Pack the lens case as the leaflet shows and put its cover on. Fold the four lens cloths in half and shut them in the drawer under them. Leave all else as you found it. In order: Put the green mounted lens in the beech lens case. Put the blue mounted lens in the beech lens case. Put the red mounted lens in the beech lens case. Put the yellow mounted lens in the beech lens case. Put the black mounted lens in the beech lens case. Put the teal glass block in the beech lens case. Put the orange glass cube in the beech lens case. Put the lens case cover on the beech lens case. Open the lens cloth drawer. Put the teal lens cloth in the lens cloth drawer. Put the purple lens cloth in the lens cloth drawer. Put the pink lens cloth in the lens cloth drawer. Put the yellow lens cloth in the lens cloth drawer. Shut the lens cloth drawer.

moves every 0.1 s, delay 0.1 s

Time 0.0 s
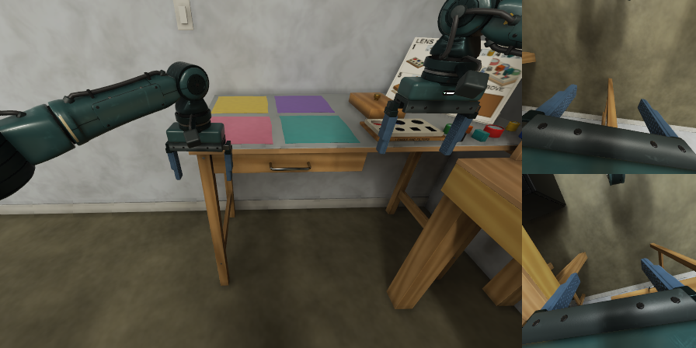C535 R576558347499600501400499503110e612515281 L470583361501600501400501503110e418540306 E502535

hold
E490499
E466498
E433495
E402493
E383491
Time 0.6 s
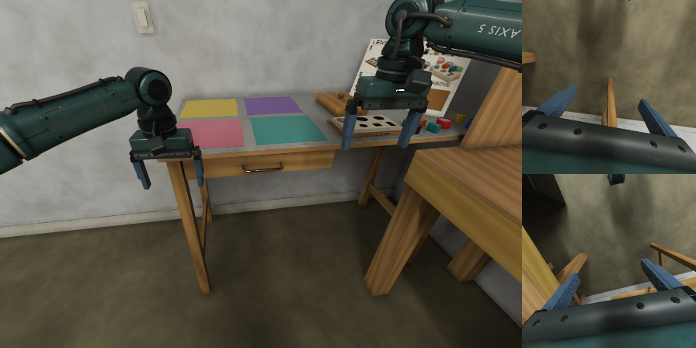C534 R554558358499600501401499486110e601516299 L447584353501600501401501485110e406540290 E492534

E379491
E392492
E420495
hold
hold
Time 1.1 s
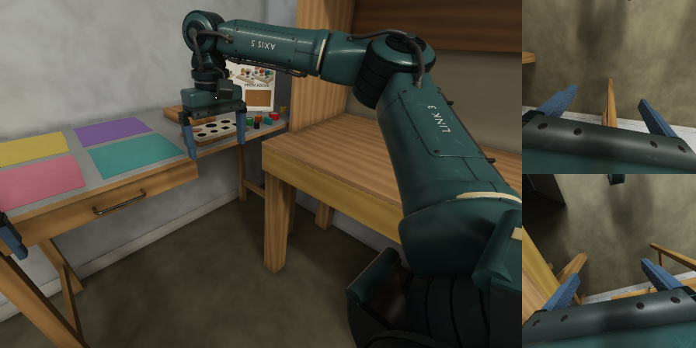C532 R476559364499600500424499434110e547516340 L388585301500600501425501434110e388541227 E459532

hold
hold
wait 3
E503505
E514526
E531558
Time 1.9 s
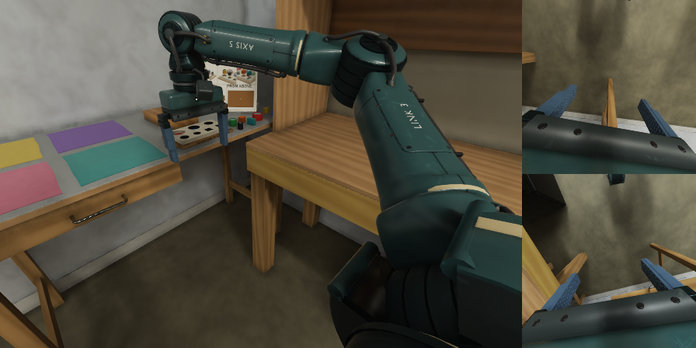C532 R471559363499600500427499432110e542516341 L386584297500600501427501431110e388541222 E457532

E548590
E559609
E559609
E548589
E530556
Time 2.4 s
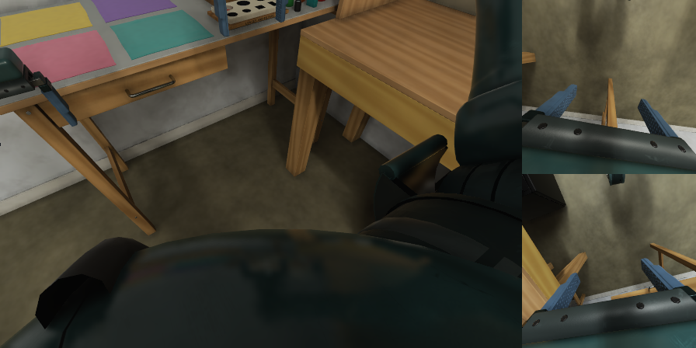C558 R504549370499600500413499451110e569507332 L406575327500600501413501451110e390531254 E471558

hold
hold
hold
hold
hold
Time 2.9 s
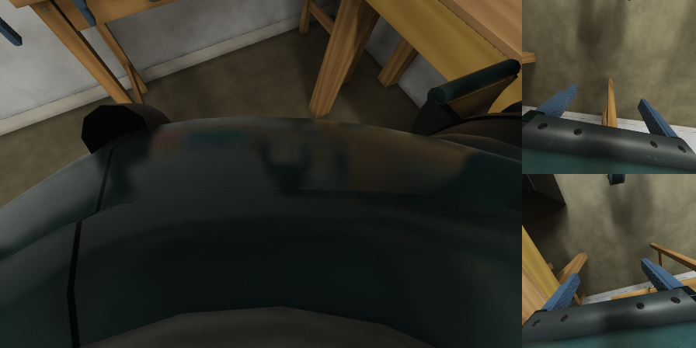C569 R519546372499600500408499461110e579503328 L416571340500600501408501460110e393528268 E477569

hold
R501503495 L489501487500499500500
R503505490 L477502474500498500496
R503505488 L472502469500497500500
R503505488 L473502469500497500494
R504506489 L474503469499497500500
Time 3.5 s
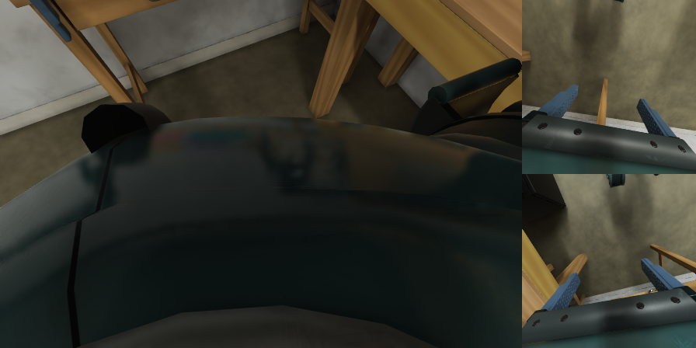C569 R520548368499600500408499461110e582504327 L407572329500600501409501457103e386529259 E477569

R504506488 L474503469499498500500
R504506488 L474502470500498500500e485500468
R503506489 L473502470500497500495e486500465
R503506489 L473502470499497500500e489501468
R503506488 L474503470499498500500
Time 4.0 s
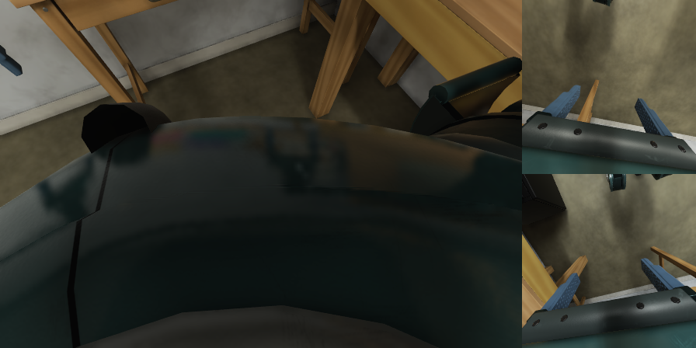C569 R522551362499600501408499461110e587506325 L392574312500600501412501453098e376531241 E477569

R504506488 L474502470500498500500
R504505489 L473502470500497500496
R503505489 L473502470499497500500
R503506489 L474502470499498500500
R503506489 L474502470500498500500
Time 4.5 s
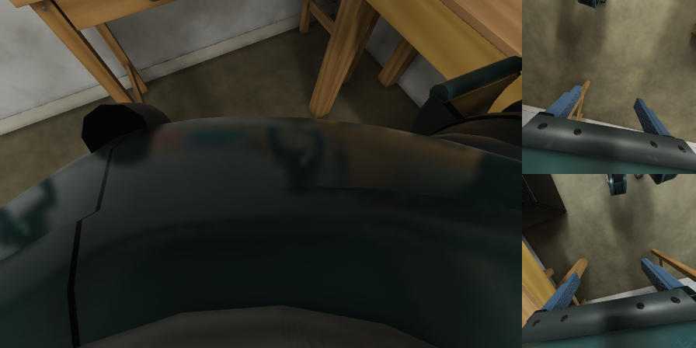C569 R524554355499600500408499461110e592507323 L377575295500600500414500449094e372532222 E477569

R504506488 L474502469500497500496
R503506488 L474502470499497500500
R503506489e505499496 L473502470499497500500
R503506489 L473502470500498500500
R504506488500500499500 L475503469500498500496
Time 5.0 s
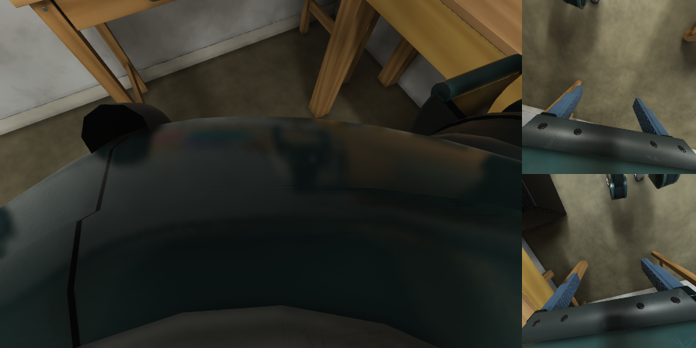C569 R526558349499600500408499461110e596509321 L363576277500600500417500445090e373533206 E477569

R504507487 L485503466500497500500
R505508487 L494503462500497500500
R505508486 L497502460500498500500
R505508485 L497502460499498500497
R505508485 L498503460499497500500
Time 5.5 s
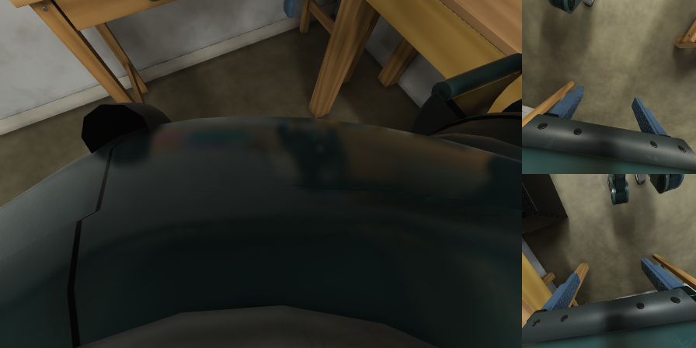C569 R528562341500600501408500461110e600511319 L356577257500600501419500441083e377534188 E477569

R505508485 L498503459500497500500e517503466
R505508485e507503495 L498502459500498500500e519505468
R504508485 L498502460500498500500
R504509485 L497503460500497500500
R505509486 L497504460499497500496
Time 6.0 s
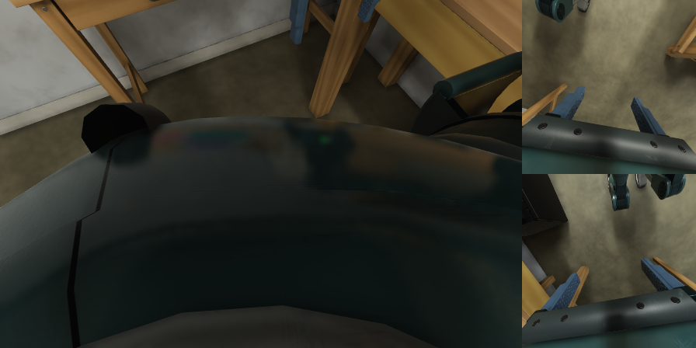C569 R531566333500600500408500461110e604513317 L355579234500600501422500437083e387535169 E477569

R505508486 L497503460499498500500
R505508485e503503497 L498502460500498500495e523504477
R505508485e508504495 L498502460500497500500e523505479
R505508485 L497503459e523502481
R505508486 L497503460500498500500e522501484
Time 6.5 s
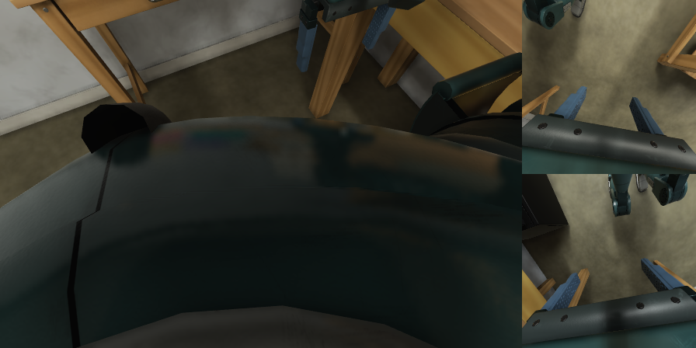C569 R534571325500600500408500461110e608516315 L354581212500600500425500433078e401536156 E477569

R504507487 L498502463500497500500e522502485
R502505492 L498501477e511501493
L499501493
R500500500
hold
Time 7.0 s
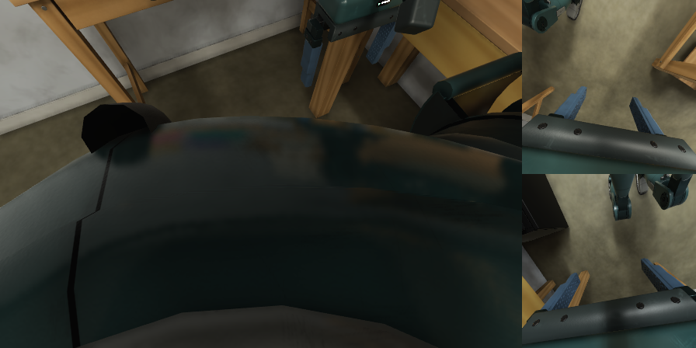C569 R535573320500600500408500461110e610518313 L353581199500600500427500431078e409536149 E477569

R500500500
L500500500
E495492
E478470
E454438
E430405
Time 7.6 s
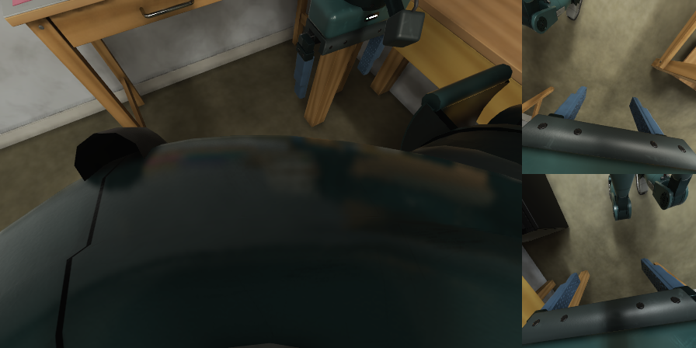C565 R531575321500600500410500456110e606519317 L355582190500600500431500428078e413538144 E474565

E411380
E402367
E404370
E417386
E439416
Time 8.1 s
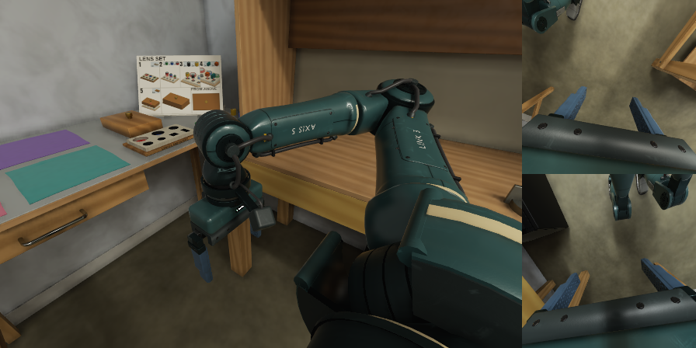C528 R486588318500600500441500419110e555533349 L392596120500600500472500404078e465551106 E447527

hold
hold
hold
hold
hold
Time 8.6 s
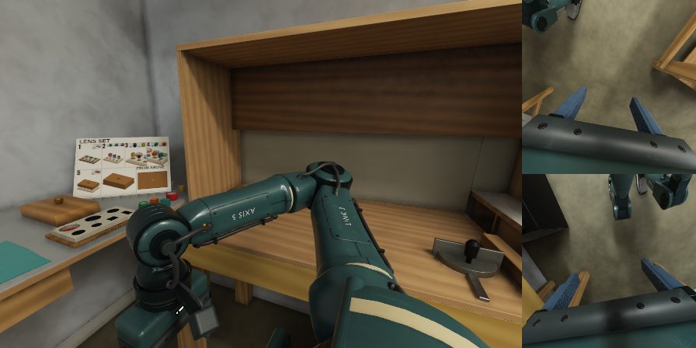C515 R472593314500600500455500411110e534538356 L411601104500600500488500401078e485556102 E437514

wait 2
R500499500
R500496500e501495500 L500496500e499496500
R500491500e501490501 L500491500e499491500
R500486500e500485500 L500485500e500485500
R500481500e501483500 L500481500e499483500
R500479500e501483500 L500479500e499483500
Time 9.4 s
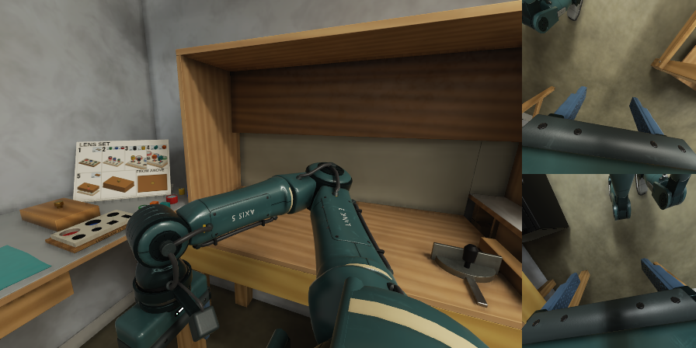C515 R472593314500600500455500411110e534538356 L411601104500600500488500401078e485557102 E437514

R500480500e501483500 L500480500e499483500
R500483500e500484500 L500483500e500484500
R500485500e500485501 L500485500e499485500
R500485500e500483501 L500485500e500483500
R500482500e501481500 L500482500e500480500
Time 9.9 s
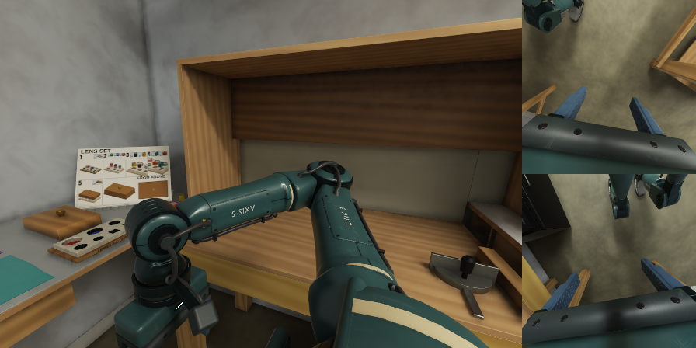C515 R472592314500600500455500411110e534537356 L411599104500600500488500401078e485556102 E437514

R500483500e501483500 L500483500e500483500
R500484500e500484500 L500484500e499485500
R500485500e500484501 L500485500e500484500
R500482500e500482500 L500482500e500481500
R500483500e501483500 L500483500e500482500
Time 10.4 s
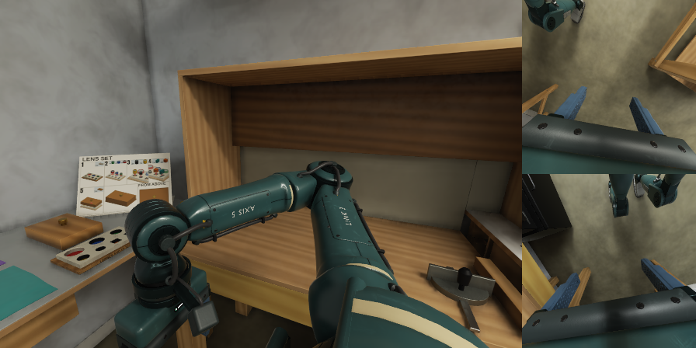C515 R472592314500600500455500411110e534537356 L411600104500600500488500401078e485557102 E437514

R500484500e501484500 L500484500e499485500
R500485500e500485500 L500485500e499485500
R500485500e500485501 L500485500e499485500
R500483500e500483501 L500483500e500482500
R500481500e501481500 L500481500e500480500
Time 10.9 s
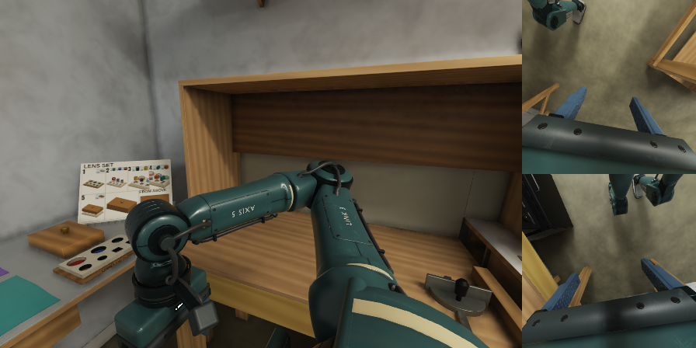C515 R472592314500600500455500411110e534537356 L411600104500600500488500401078e485556102 E437514

R500483500e501483500 L500483500e500483500
R500484500e500484500 L500485500e500485500
R500485500e500484500 L500485500e500484500
R500485500e500484500 L500484500e500484500
R500485500e500485501 L500485500e500485500
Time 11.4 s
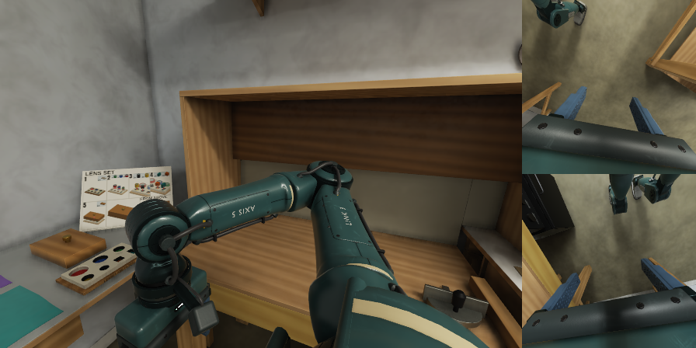C515 R472592314500600500455500411110e534537356 L411600104500600500488500401078e485556102 E437514

R500488500e500484501 L500488500e500484500
R500494500e501489501 L500494500e500489501
hold
hold
hold
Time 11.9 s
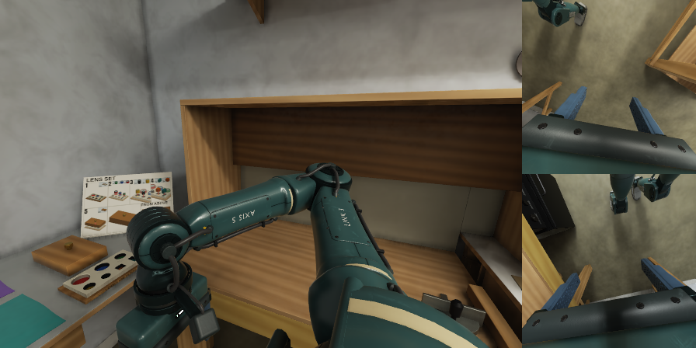C515 R472594314500600500455500411110e534538356 L411602104500600500488500401078e485557102 E437514

hold
hold
B502500497
B508500489
B517500477
B527500465
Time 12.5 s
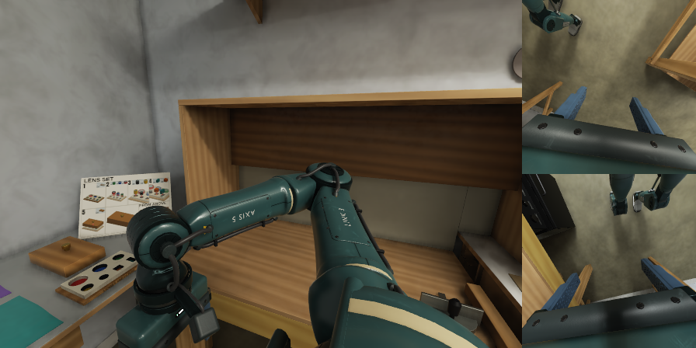C515 R472594314500600500455500411110e534538357 L410602104499600500488500401078e485557102 E437514

B535499455
B541499446
B547498438
B552497431
B555497428
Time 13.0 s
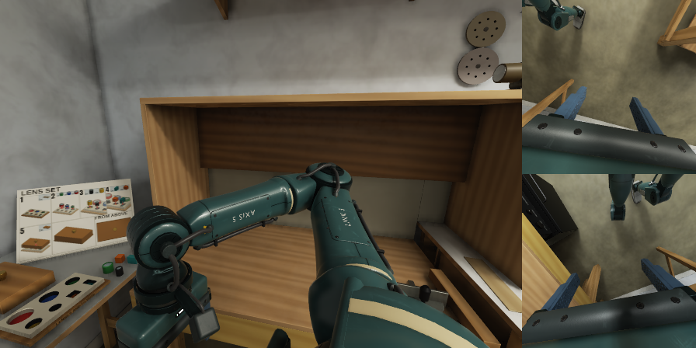C515 R472594314500600500455500411110e534538357 L410602104499600500488500401078e485557102 E437514

B556497426
B556497424
B555497426
L501499500500500500500 B553497430
B548498436
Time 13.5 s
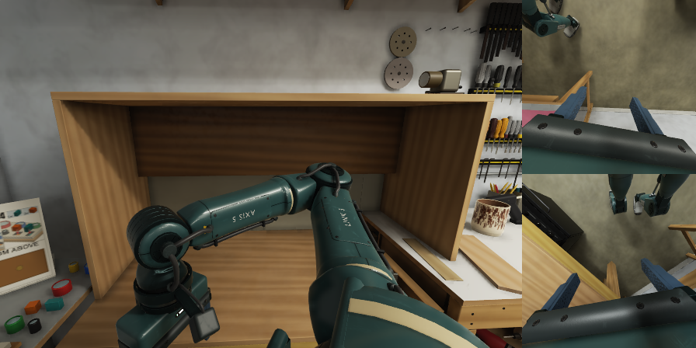C515 R472594314500600500455500411110e534538357 L411602104500600500488500401078e485557102 E437514

B543499443
B536499452
B529499462
B520499473
B511500484
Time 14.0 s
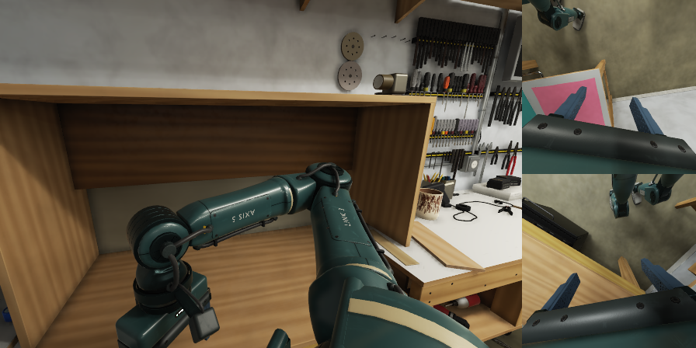C515 R472594314500600500455500411110e535538356 L411602104500600500488500401078e486557102 E437514

hold
hold
hold
hold
hold
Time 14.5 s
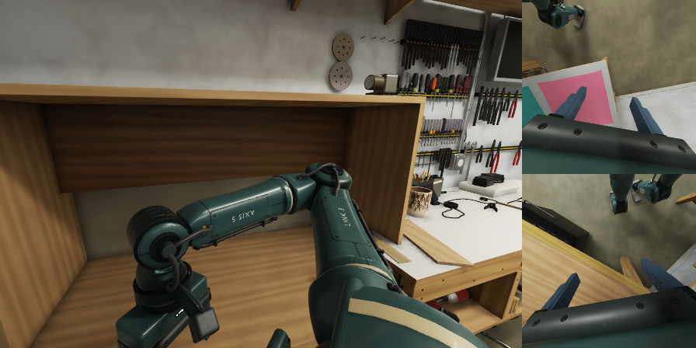C515 R472594314500600500455500411110e534538357 L411602104500600500488500401078e485557102 E437514

hold
hold
E504501
E520505
E548513
E580522
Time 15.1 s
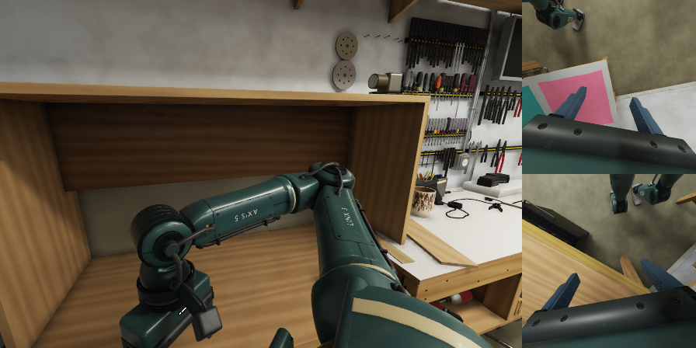C515 R474594315500600500453500412110e537538356 L408601106500600500486500401078e482557103 E439515

E610530
E633537
E648541
E652542
E646540
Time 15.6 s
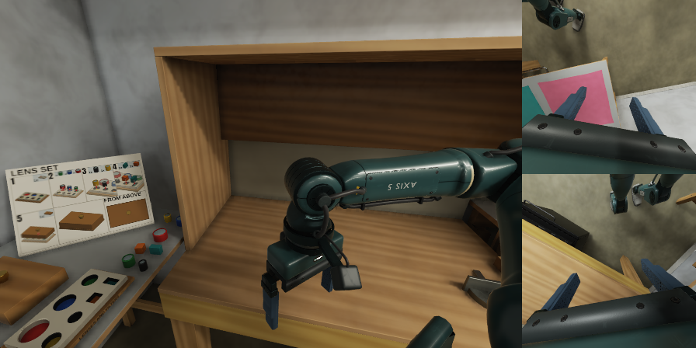C525 R528590316500600500412500453110e603534315 L357598180500600500433500426078e416553136 E472524

E629535
E604528
E573520
hold
hold
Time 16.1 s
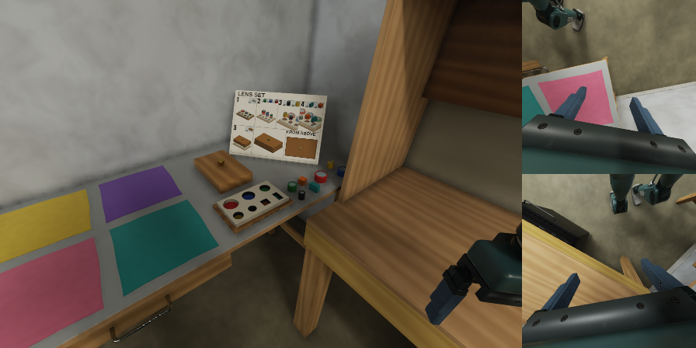C535 R578586283500600500402500518110e636530235 L359594282500600500401500483078e378549210 E511535

hold
hold
hold
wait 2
B501500498
B506500491
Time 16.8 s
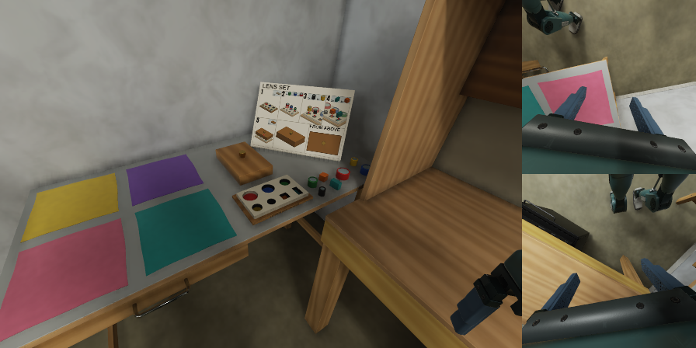C536 R581586278500600500403500524110e636530227 L363593291500600500401500489078e378549218 E514536

B515500480
B525499467
B533499456
B539498447
B545497439
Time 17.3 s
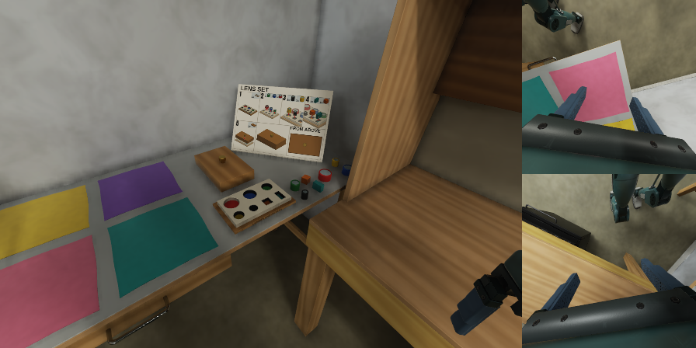C536 R581586278500600500403500524110e637530227 L363593291500600500401500489078e378549218 E514536

B550497433
B553497428
B554496425
B555496425
B554496427
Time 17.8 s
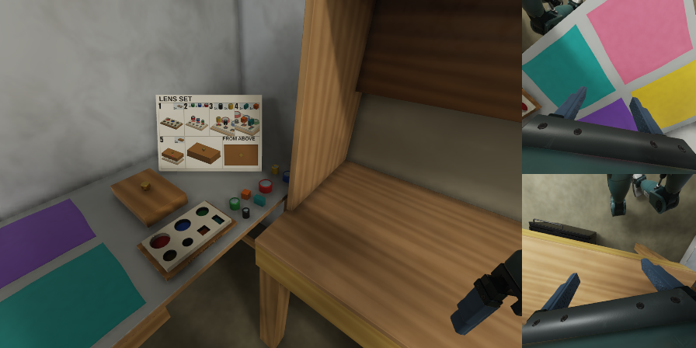C536 R581586278500600500403500524110e637530227 L363593291500600500401500489078e378549218 E514536

B551496430
B547497435
B542498443
B536498452
B528499461
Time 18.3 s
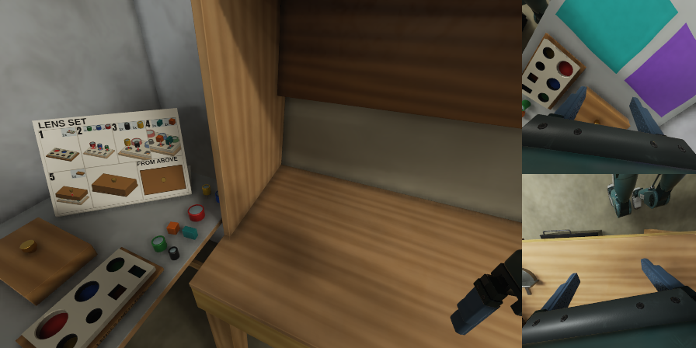C536 R581586278500600500403500524110e636530227 L363593291500600500401500489078e377549218 E514536

B520500472
B511500484
hold
hold
B500500500
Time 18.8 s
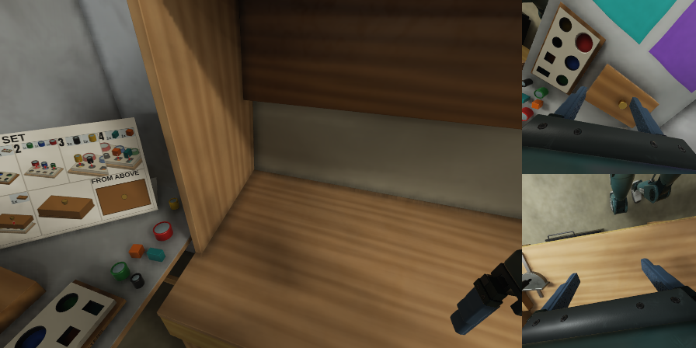C536 R581586278500600500403500524110e636530227 L363593291500600500401500489078e378548218 E514536

E514502
E541507
E575513
E603518
E618520
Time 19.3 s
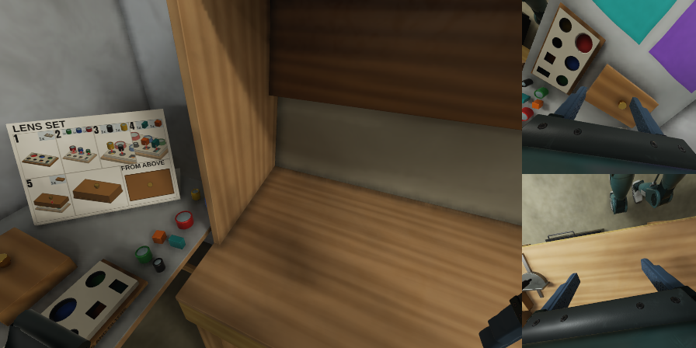C537 R588585266500600500408500538110e635529208 L374593311500600500400500504078e378548237 E523537

E615520
E595517
E562511
hold
hold
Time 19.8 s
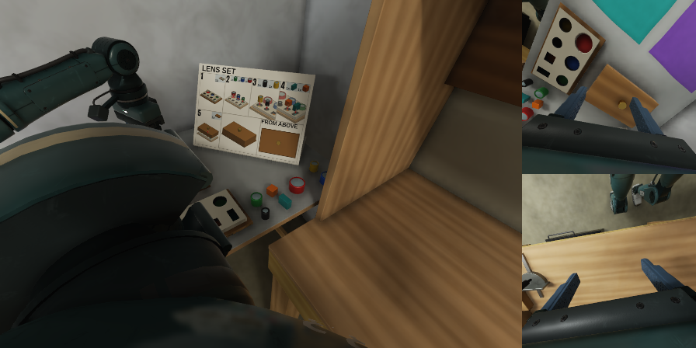C543 R596583217500600500442500582110e604527142 L438590369500600500418500557078e402546303 E555543

hold
hold
hold
hold
L518506498500503500496
L536512495500507500492
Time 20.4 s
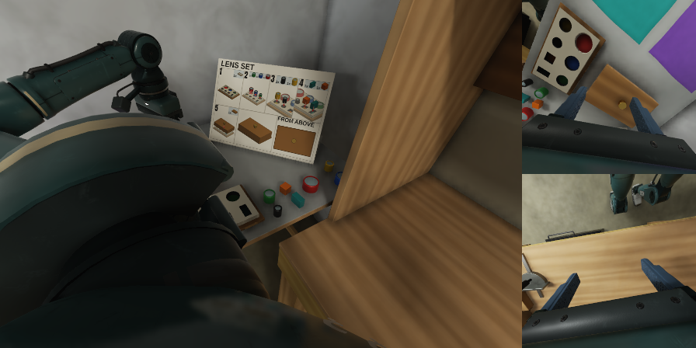C543 R595583213500600500446500584110e601527138 L445591371500600500420500560078e405546308 E557543

L543514495500508500500
L542513495500507500497
L541513494500507500500e513501523
L541513494500508500497e516502525
L541513495500508500500e516500525
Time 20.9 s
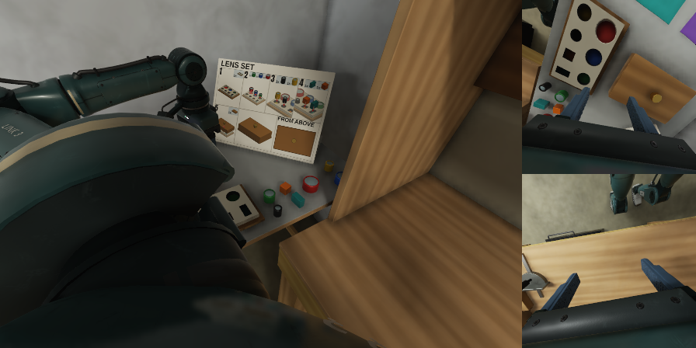C543 R595583213500600500446500584110e601527138 L469598368499600500430500571064e411545318 E557543

L541513495500507499497e520498526
L541514494499507500500e522499527
L541514495500508500497
L535516496500507499500
L530519495500505499497
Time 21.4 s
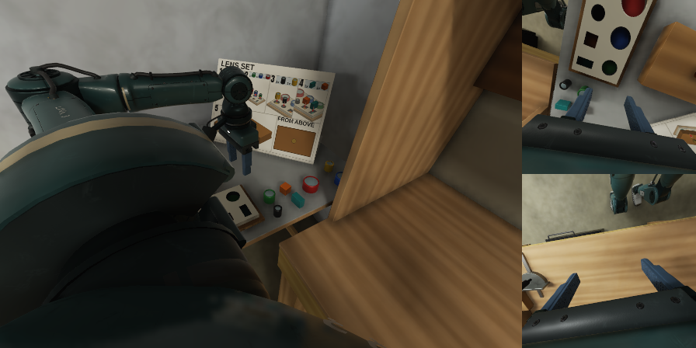C543 R595583213500600500446500584110e601527138 L491606366499600500441500581058e422545334 E557543

L528520494500505500500
L528520495500505500497
L527520496500505499500
L525519495500505499500
L515512497500503500500
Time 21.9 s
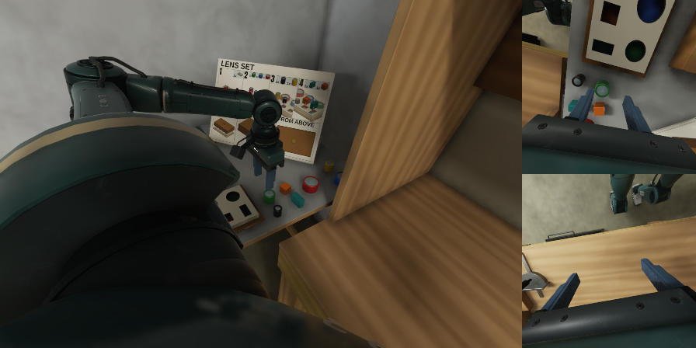C543 R595583213500600500446500584110e601527138 L507617363500600500449500586052e435544344 E557543

L505504499
hold
L500499500
hold
hold
hold
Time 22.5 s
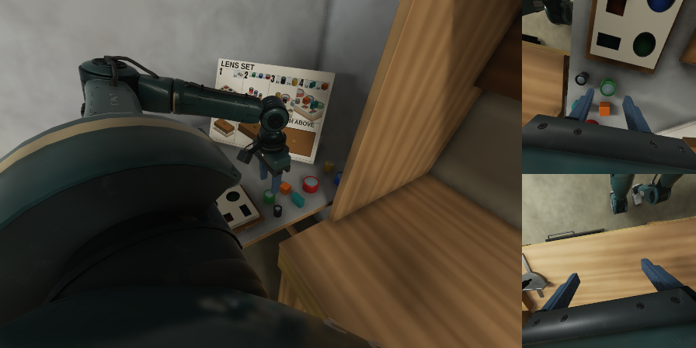C543 R595583213500600500446500584110e601527138 L510619363500600500451500587052e439545347 E557543

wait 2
L500507500
L500515499
L500518499
L500518499
L500517499
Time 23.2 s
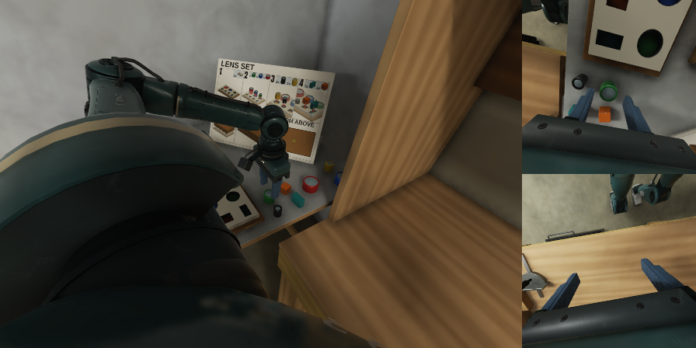C543 R595583213500600500446500584110e601527138 L510625362500600500451500587052e440545347 E557543

L500513499
L500507500
hold
hold
L499500500500500500495
hold
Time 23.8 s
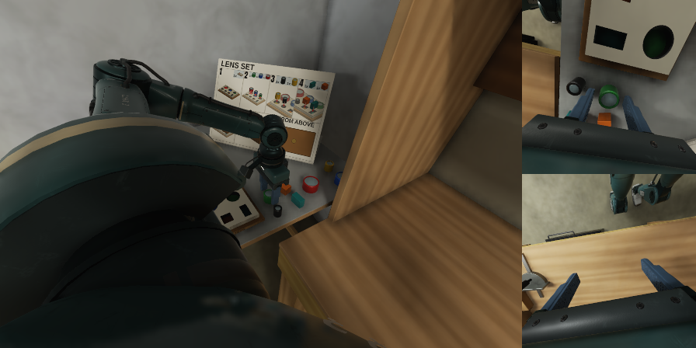C543 R595583213500600500446500584110e601527138 L510630362500600500451500587052e442546348 E557543

L500500500500500500495
hold
L500500500500500500495
hold
L500500500500500500495
